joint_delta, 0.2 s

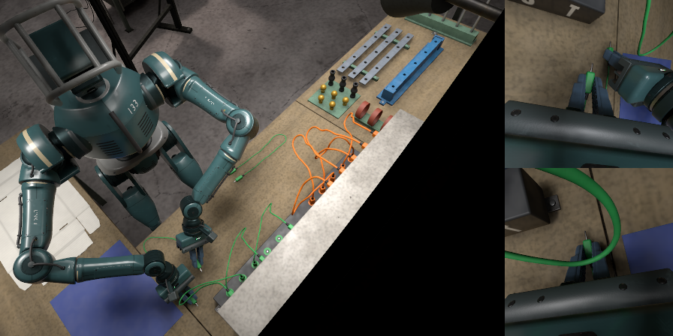R joints 78 36 -108 92 -134 52 -106, 559 -163 17, 50 3 -87, 6 -100 0, 11. L joints 86 14 -114 95 -134 41 -73, 495 -75 70, 44 -43 -79, -11 -90 43, 11. Torso joints 392. Base. Camera 878 -32 1134, -43 26 -86, 65 76 -9

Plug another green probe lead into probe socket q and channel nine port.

R521536503575494535519489 L503528525545542528545489 B500500500
